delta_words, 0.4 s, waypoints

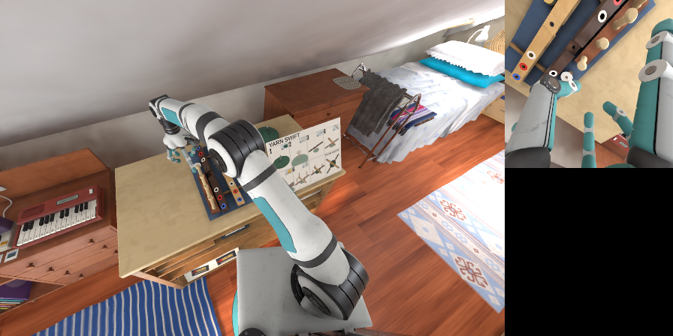R -309 627 560, 0 100 0, -95 0 -30, 51, tips 0 -34 147, 113 -37 129, 19 27 146, -19 27 146, -113 -37 129. Base. Camera 828, 0 79 61, 100 0 0

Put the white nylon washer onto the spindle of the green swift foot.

R right 0 open 1t500500500i499500500m500500500r500500499l501500500 B561491500
